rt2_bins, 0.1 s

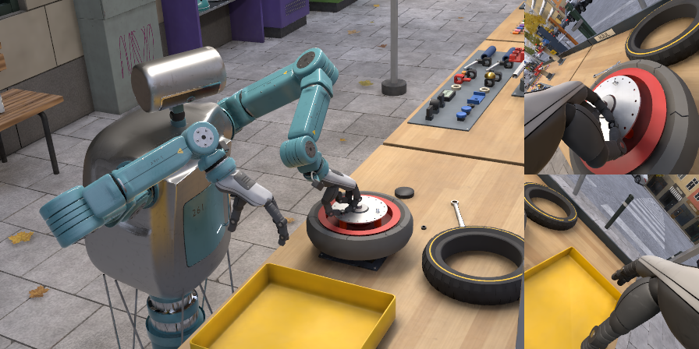R 447 -262 265, 0 0 -100, 100 0 0, 96, tips 15 -12 123, 21 106 124, 4 106 125. L 488 100 117, 0 0 -100, -59 -81 0, 6, tips 18 -32 106, 18 -60 108, 7 -45 63. Base. Camera 1081 -1378 1020, -43 79 -44, 89 45 -8

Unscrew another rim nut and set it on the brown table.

0 128 128 128 128 128 128 0 128 128 128 128 128 128 128 128 128 128 128 129 126 128 84 228 128 129 128 128 127 129 128 128 128 128 128 128
